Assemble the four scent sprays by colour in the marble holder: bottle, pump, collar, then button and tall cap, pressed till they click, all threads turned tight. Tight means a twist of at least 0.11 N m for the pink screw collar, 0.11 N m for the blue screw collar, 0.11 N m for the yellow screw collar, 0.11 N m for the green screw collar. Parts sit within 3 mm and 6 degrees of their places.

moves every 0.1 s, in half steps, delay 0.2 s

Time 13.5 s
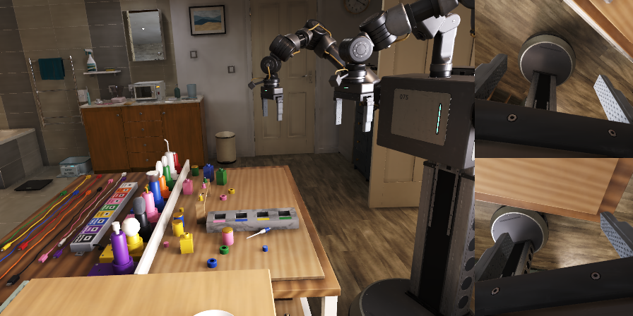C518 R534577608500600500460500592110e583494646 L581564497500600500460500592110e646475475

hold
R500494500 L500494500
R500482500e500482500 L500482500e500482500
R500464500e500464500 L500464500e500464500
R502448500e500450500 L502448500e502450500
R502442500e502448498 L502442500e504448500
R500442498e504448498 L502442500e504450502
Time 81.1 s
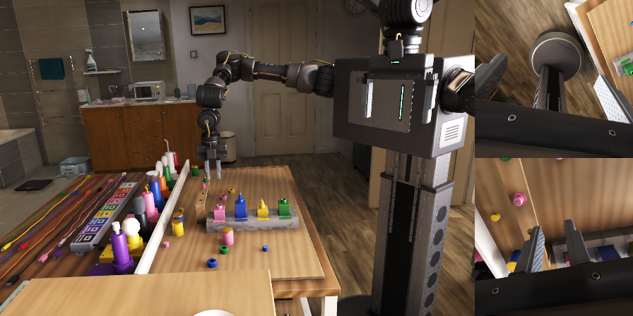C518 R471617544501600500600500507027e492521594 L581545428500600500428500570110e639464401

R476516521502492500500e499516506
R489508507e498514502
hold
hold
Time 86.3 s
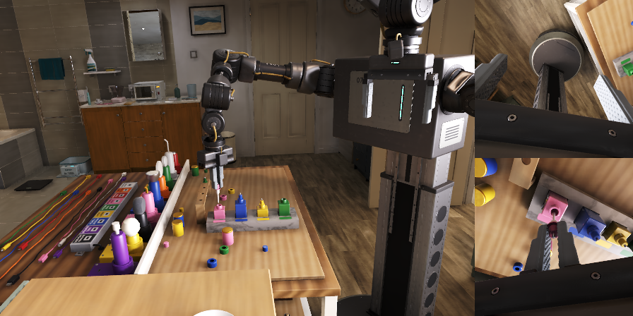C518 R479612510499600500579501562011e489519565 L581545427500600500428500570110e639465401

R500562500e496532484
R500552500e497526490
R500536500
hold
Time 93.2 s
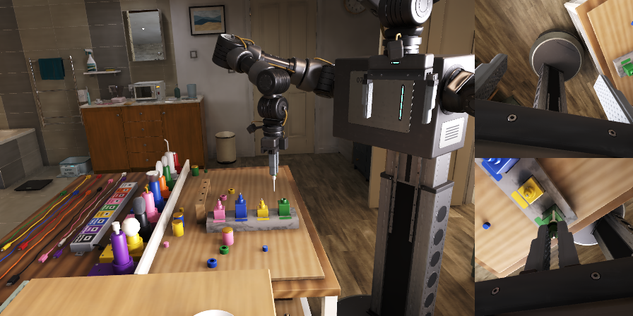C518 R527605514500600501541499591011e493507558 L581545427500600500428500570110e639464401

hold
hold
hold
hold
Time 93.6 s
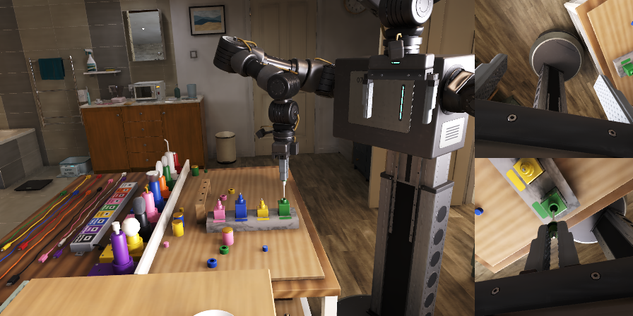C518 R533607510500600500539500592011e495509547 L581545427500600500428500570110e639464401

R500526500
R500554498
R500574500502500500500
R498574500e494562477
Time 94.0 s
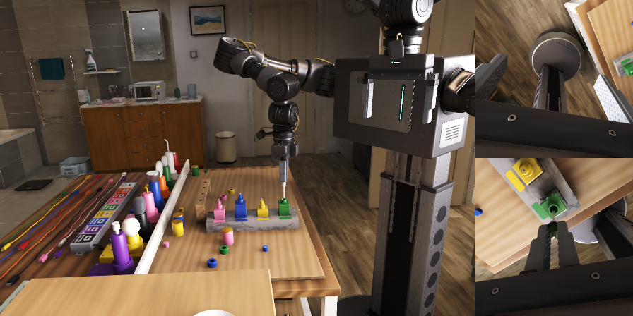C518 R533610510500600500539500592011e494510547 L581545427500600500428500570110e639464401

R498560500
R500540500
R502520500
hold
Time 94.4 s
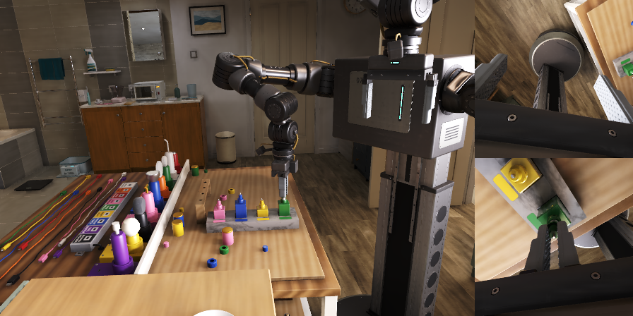C518 R533622510500600501539499592011e493522543 L580545427500600500428500570110e639465401

hold
hold
R500502500500500500513
hold
hold
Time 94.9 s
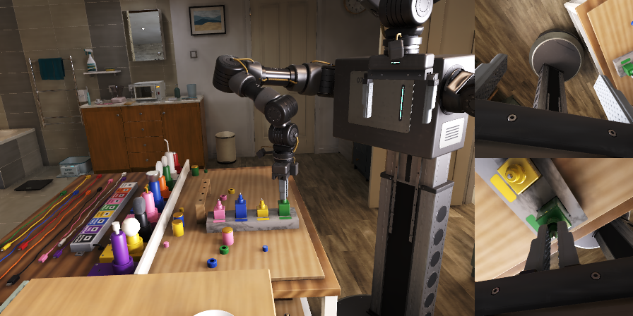C518 R533624510500600501539499592011e492524543 L581545427500600500428500570110e639465401

hold
R500496500
R500474500500502500500
R496450496500504500517
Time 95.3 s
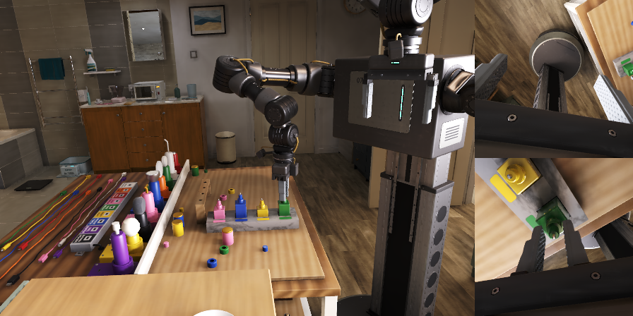C518 R533625510500600501539499592024e492525542 L581545427500600500428500570110e639465401

R474438479500512500500
R449442457500520500500
R425464437500526500500
R410484427500528500500e504488496
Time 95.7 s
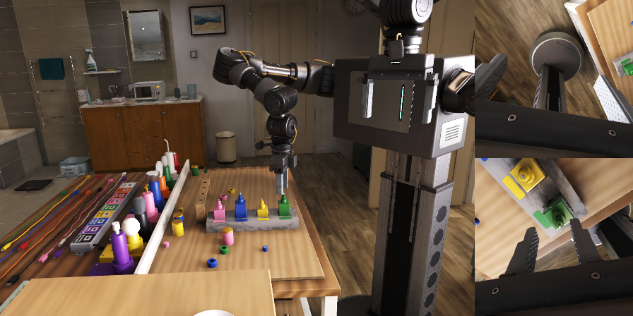C518 R530616508500600501543499590041e493518544 L581545427500600500428500570110e639465401

R406500423500530500500e504502481
R404502421500530500500e507510469
R408504423498528500500e508514463
R406504423498528502500
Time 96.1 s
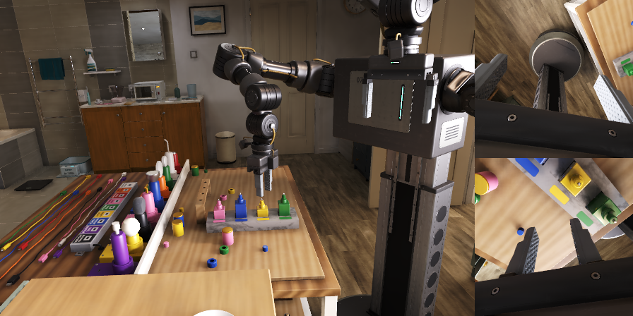C518 R513613494500600501559499580041e494515544 L581545427500600500428500570110e639464401

R406504423498528502500
R408508425500528502500
R421534434500528500500
R434564444498530502500
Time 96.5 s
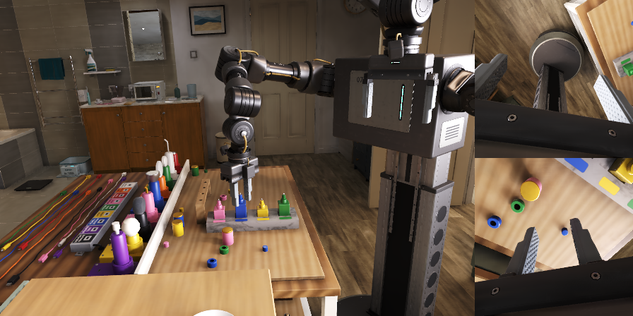C518 R496613480501600501573499568041e496518536 L581545427500600500428500570110e639464401

R456596464498530502500
R474608479498528502500
R489602491500520500500
R498580496500514502500
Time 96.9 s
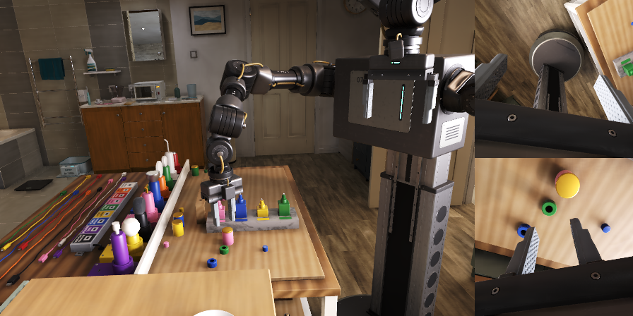C518 R484626470501600500585499553041e499528525 L581545427500600500428500570110e639464401

R500548498
hold
hold
hold
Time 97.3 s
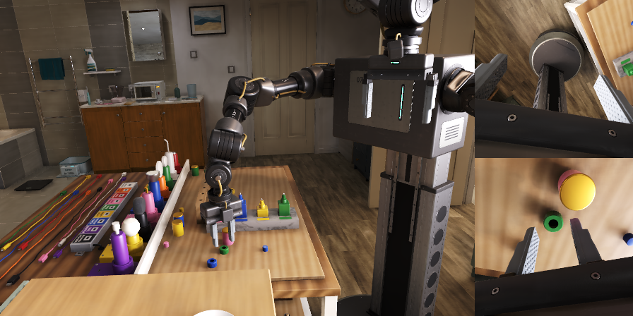C518 R483639469500600501589499545041e501540520 L581545427500600500428500570110e639464401

hold
R500516500
R500530502498500500500
R502538502
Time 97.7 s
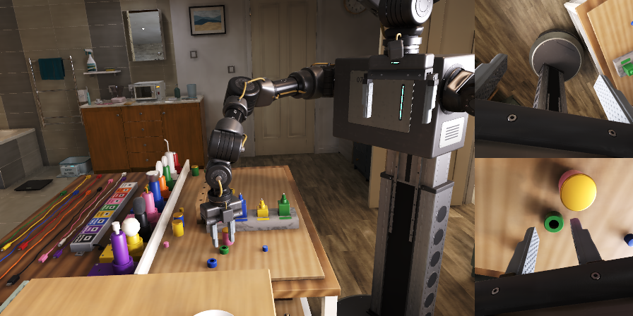C518 R483639469500600500589500545041e501541520 L581545427500600500428500570110e639464401

R500530502
hold
R500506500
hold
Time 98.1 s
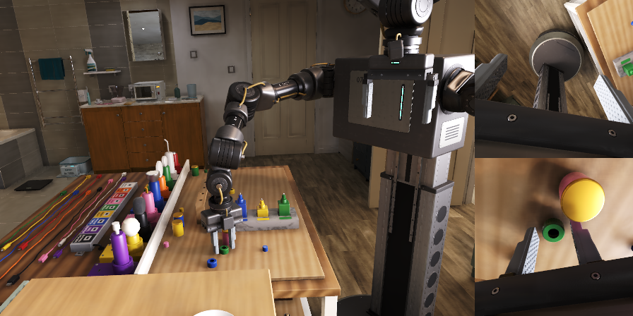C518 R483646470500600500589500545041e502545520 L581545427500600500428500570110e639464401

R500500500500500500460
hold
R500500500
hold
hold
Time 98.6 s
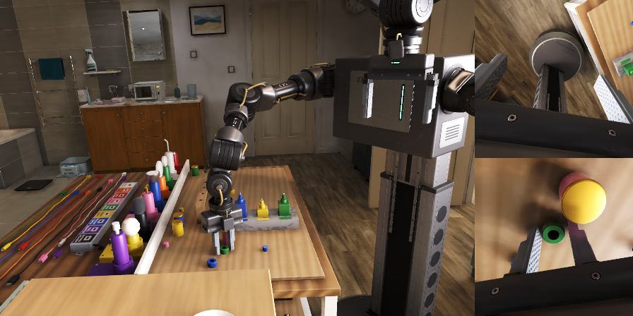C518 R483646469500600500589500545027e502545520 L581545427500600500428500570110e639464401

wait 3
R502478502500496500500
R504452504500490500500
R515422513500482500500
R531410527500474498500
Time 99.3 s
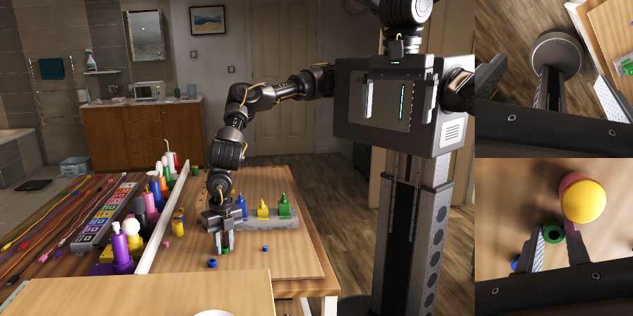C518 R483645470500600500589500546026e502545520 L581545427500600500428500570110e639464401

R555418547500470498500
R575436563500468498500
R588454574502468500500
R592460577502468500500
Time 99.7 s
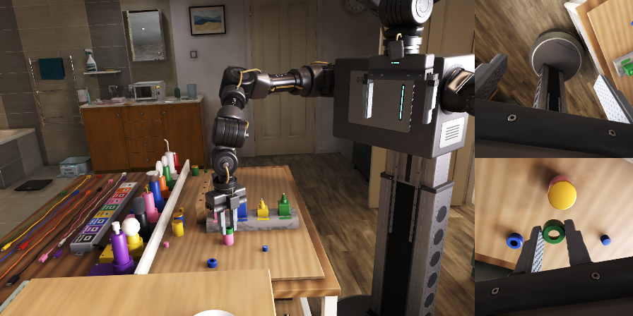C518 R488630474500600499581501559027e497531528 L581545427500600500428500570110e639464401

R592462577502468498500e489454551
R594462577502468498500e492458545
R594464577502468498500e494462541
R594464577502468498500e497466532
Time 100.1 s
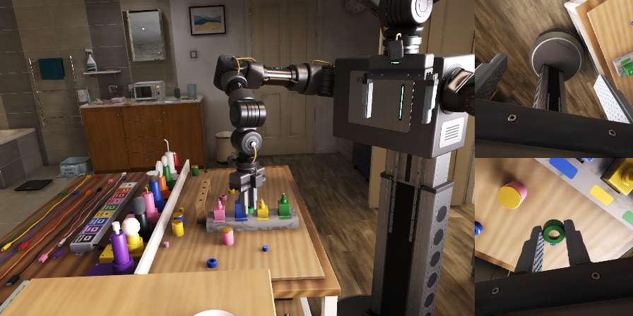C518 R503623486499600499569501572026e493522540 L581545427500600500428500570110e639464401

R592468577502468498500e500470522
R588476574502470498500e503474512
R570502557502476500500
R548524539500484500500
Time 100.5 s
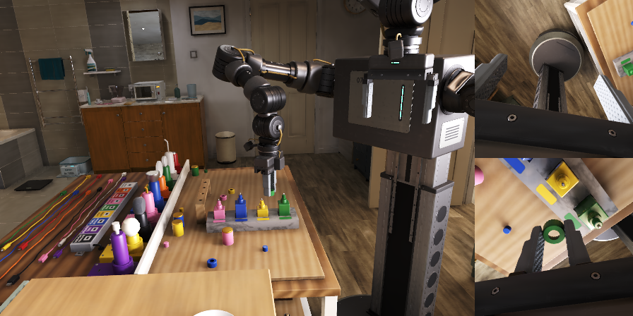C518 R523615502500600499550501587026e493515546 L581545427500600500428500570110e639464401

R524528518
R509516507500498498500
R500504502
hold
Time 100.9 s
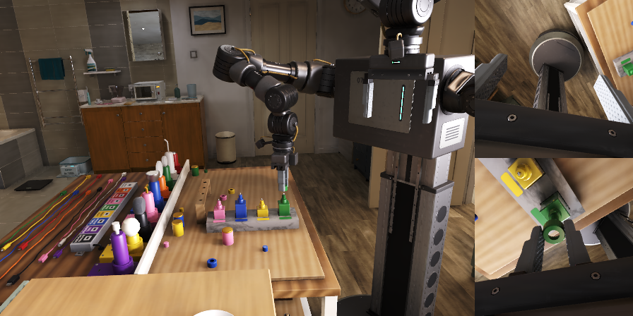C518 R533617510500600499539501592026e493517545 L581545427500600500428500570110e639465401

hold
R500512498500488500500
R500524498502476502500
R500532500502470502500
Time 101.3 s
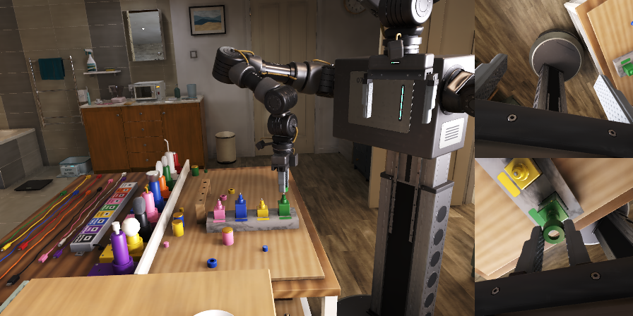C518 R533617511501600500539500592026e493517546 L581545427500600500428500570110e639465401

R500530500500470502500
R500528498500472500500
R500524500500476500500
R500514500500484500500
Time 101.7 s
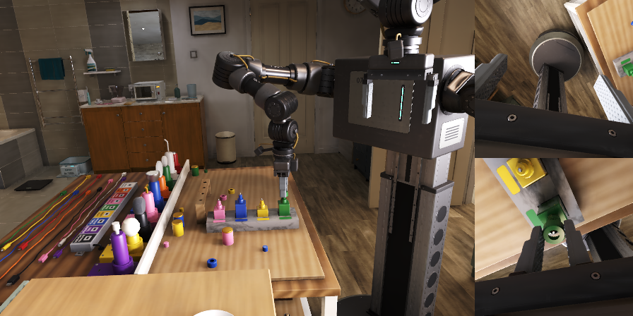C518 R533622510500600500523500597026e493522543 L581545427500600500428500570110e639465401

R500506500500502500500
R500502500500546500500
R500502500500590500500e502500498
R500502500500620500500
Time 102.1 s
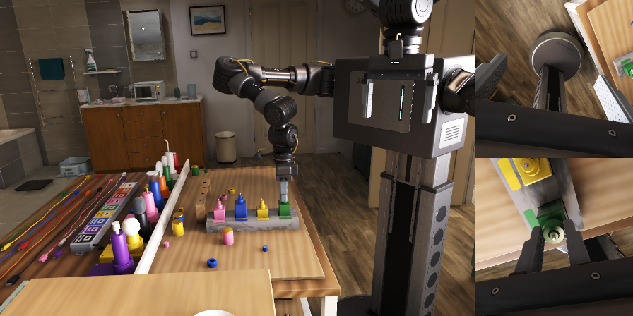C518 R533625510500600500513500599026e492525543 L581545427500600500428500570110e639465401

R500502500500628500500
R500502500500630500500e502502498
R500502500500630500500
R502502500500630500500
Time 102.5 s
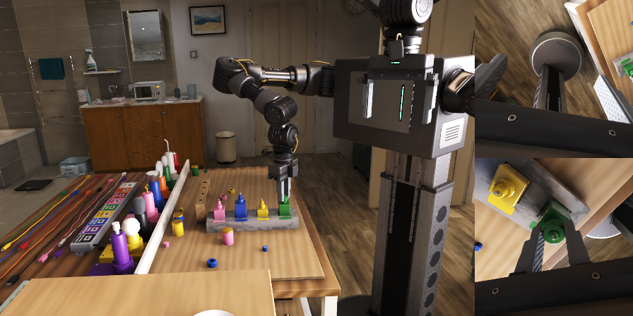C518 R533625510500600500571500570026e492525543 L581545427500600500428500570110e639465401

R500502500500630500500e500502500
R500502500500630500500
R500502500500630500500e502494496
R500502500500630500500
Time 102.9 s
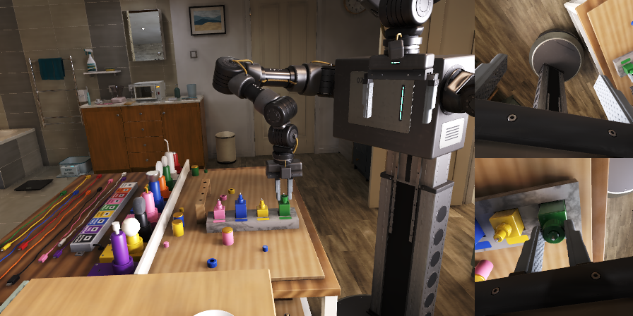C518 R533625510500600500600500494026e492526543 L581545427500600500428500570110e639465401

R500502500500630500500
R500502500500630498500
R500502500500628498500e500502502
R500502500500628498500
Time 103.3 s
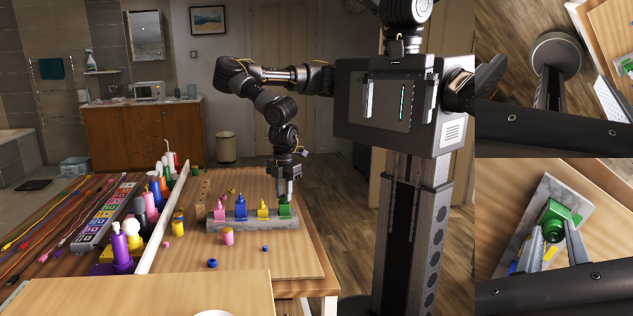C518 R533625510500600500562500422026e492525543 L581545427500600500428500570110e639464401

R500502500500628500500
R500502500500630500500e500502500
R500502500500628500500
R500502500500628500500
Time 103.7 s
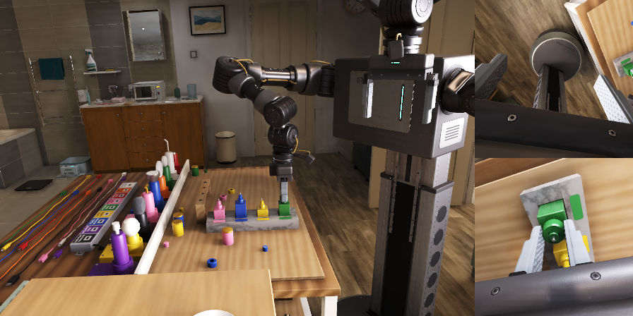C518 R533626510500600500494500400026e492525543 L581545427500600500428500570110e639464401

R500502500500630500500e500500498
R500502500498630500500
R500502500498630500500
R500502500500628500500e500502500
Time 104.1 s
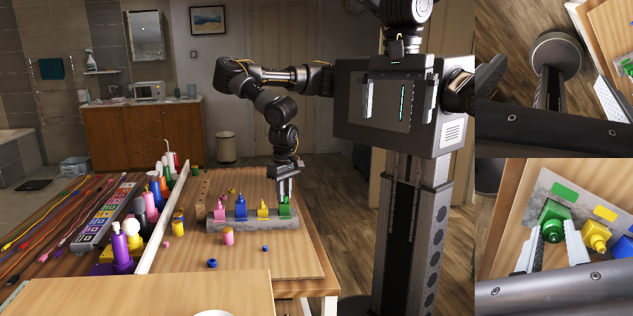C518 R533626510500600500416500446026e492525543 L581545427500600500428500570110e639465401

R500502500500622500500
R500502500500582500500
R500502500500536500500
R500502500500508500500
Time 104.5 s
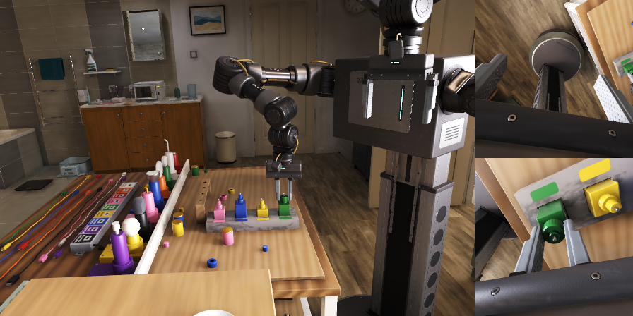C518 R533626510500600500401500516026e492525543 L581545427500600500428500570110e639465401

hold
hold
hold
R500502500500496500510
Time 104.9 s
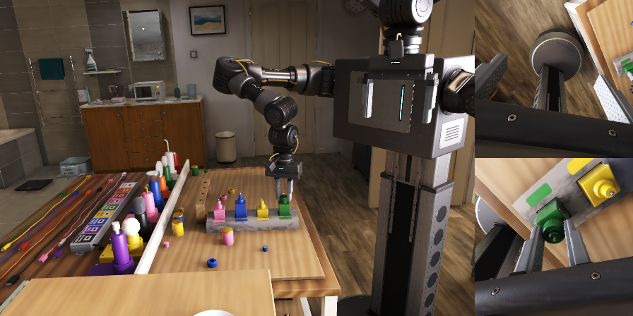C518 R533626510500600500409500541026e492525543 L581545427500600500428500570110e639465401

R500502500500486500509
R500502500500448500500e500494498
R500500500498408500500
R498498500498382500500
R500500502500374500500
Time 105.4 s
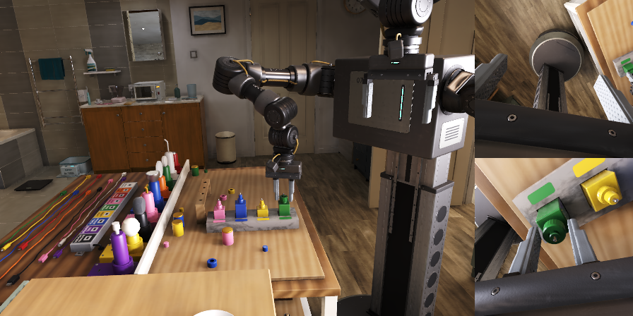C518 R533626510500600500403500522035e492525543 L581545427500600500428500570110e639465401

R500500500500374500500e500498500
R500500500500374500500
R500500500500374500500
R502500500500374500500
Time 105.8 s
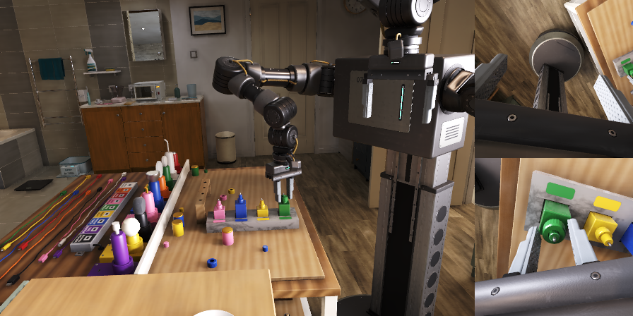C518 R533626510500600500417500445035e492526543 L581545427500600500428500570110e639464401

R500500500500376500500e502500498
R500500500500376500500
R500500500500374500500
R500498500498374500500e500500502
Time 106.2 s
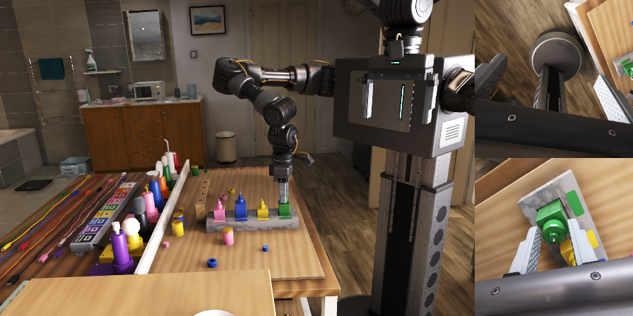C518 R533626510501600500483500401035e492526543 L581545427500600500428500570110e639464401

R500500502498374500500
R500500502500374500500
R500500500500374500500e502496496
R500500500500374500500
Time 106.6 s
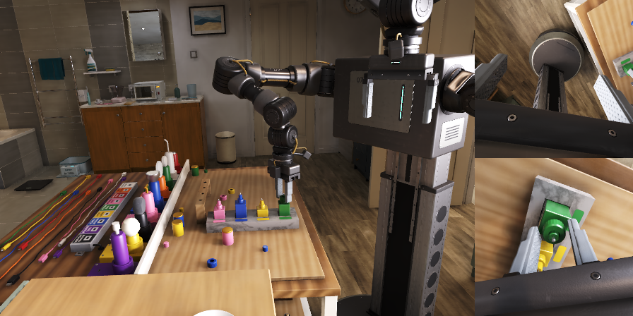C518 R533626510501600500553500415035e492526544 L581545427500600500428500570110e639464401

R500500500500374500500
R500500500500374500500
R500500500500376500500e502498496
R500500500500374500500
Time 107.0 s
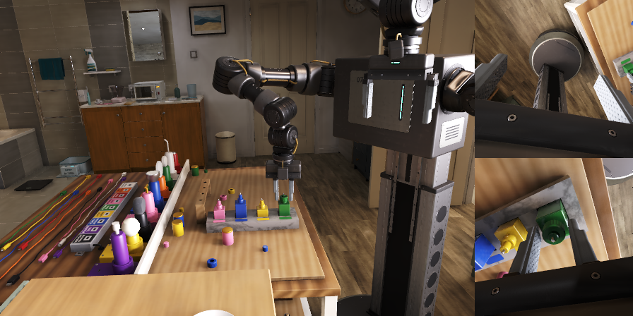C518 R533626510500600501600500491035e492525543 L581545427500600500428500570110e639464401

R500500500500374500500
R500498500500374500500
R500500500500374500500e498500502
R500500500500374500500
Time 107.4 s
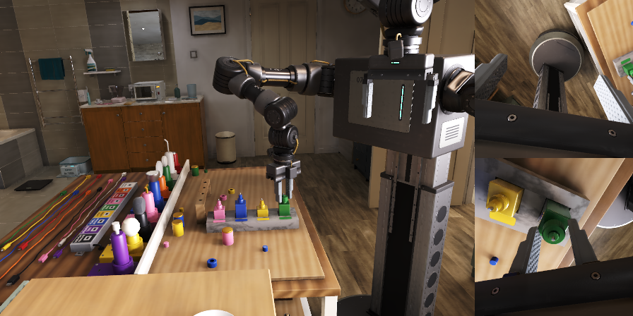C518 R533626510500600501581500559035e492525542 L581545427500600500428500570110e639464401

R500500500500374500500e500498500
R500500500500374500500
R500500500500374500500e500496500
R500500500500382500481
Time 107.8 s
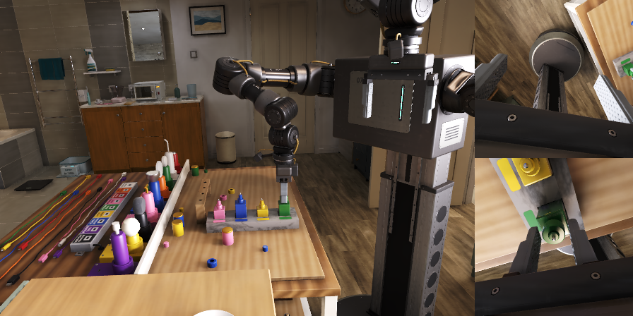C518 R533626510499600500502500600035e492526542 L581545427500600500428500570110e639465401

R500500500500418500500
R500500500500464500500
R500500500500532500500
R500500500500586500500
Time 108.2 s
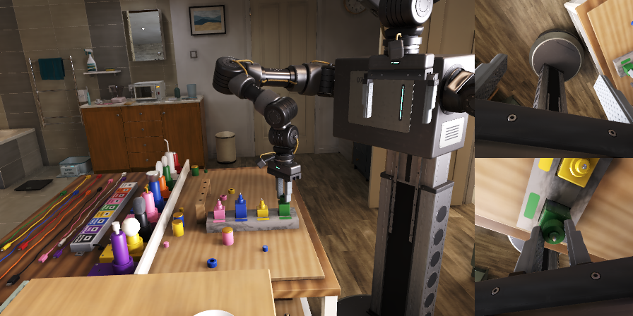C518 R533626510499600500440500580026e492526543 L581545427500600500428500570110e639464401

R500500500500618500500e500496498
R500500500500626500500
R500500500500628500500
R500500500500628500500e500498500
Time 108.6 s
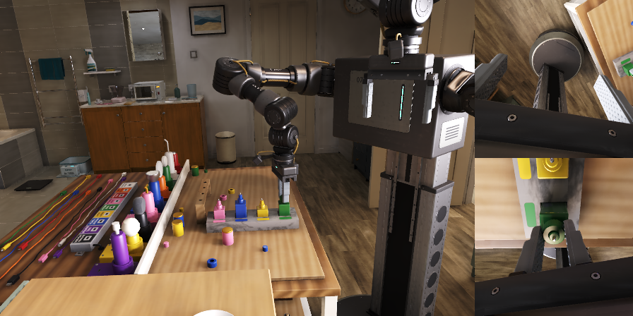C518 R533626510499600500490500599026e492526543 L581545427500600500428500570110e639464401

R500500500500628500500
R500500500500626500500
R500500500500626500500
R500500500498626500500e500496502
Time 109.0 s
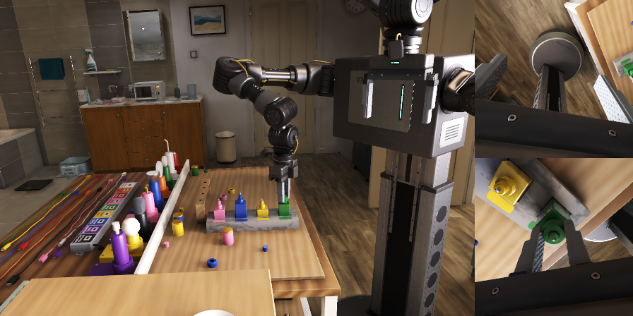C518 R533626510500600501567499575026e492525542 L581545427500600500428500570110e639464401

R500500500498628500500
R500500500500628500500
R500500500500628500500
R500500500500626500500e500502502
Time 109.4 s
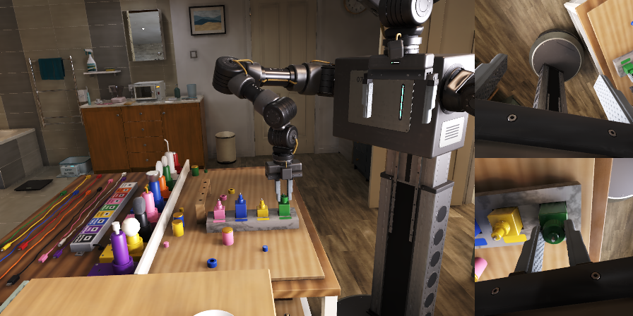C518 R533626510500600500600500501026e492525543 L581545427500600500428500570110e639464401

R500500500500628500500
R500500500500628500500
R500500500500628502500e502500496
R500500500500626502500
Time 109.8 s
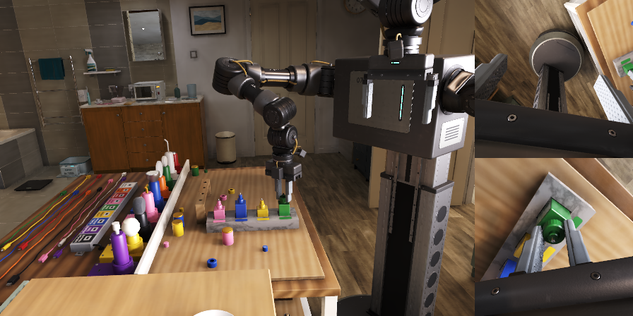C518 R533626510501600500568499427026e492526544 L581545427500600500428500570110e639465401

R500500500500626500500e502496498
R500500500500626500500
R500500500500628500500
R500500500500628500500e502498496
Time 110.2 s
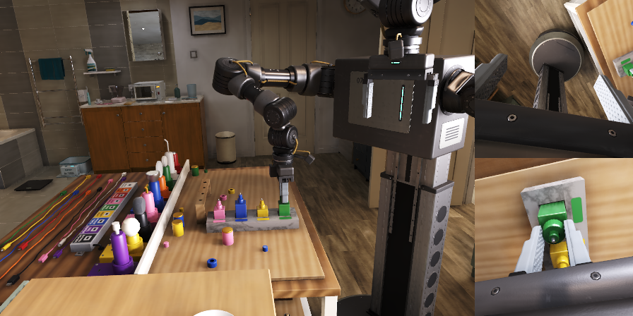C518 R533626510501600500493500400026e492526544 L581545427500600500428500570110e639465401

R500500500500628500500
R500500500500628500500
R500500500500628500500e502496496
R500500500500626500500
